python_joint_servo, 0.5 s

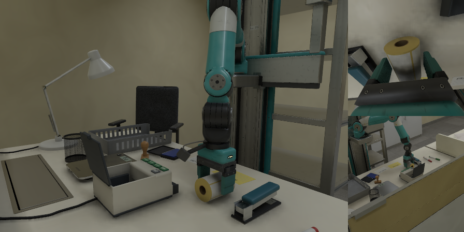R joints -37 69 97 0 14 37, 590 166 39, 0 0 -100, -1 -100 0, 76. Torso joints 780. Camera 1070 612 327, -60 -79 -16, -80 61 0
arm.servo_j([-0.639, 1.207, 1.698, 0.005, 0.238, 0.645])
arm.gripper.move(0.076)
torso.move(0.780)

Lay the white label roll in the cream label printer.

arm.servo_j([-0.638, 1.215, 1.700, 0.003, 0.220, 0.644])
arm.gripper.move(0.057)
